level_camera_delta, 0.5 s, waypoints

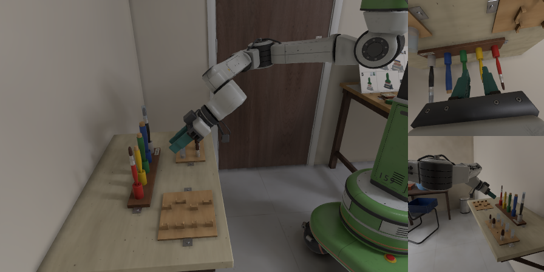R -106 390 710, -77 63 -8, 11 1 -99, 30. Camera 526, -2 46 89, 100 4 0

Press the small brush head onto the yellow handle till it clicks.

R596581635499514499500
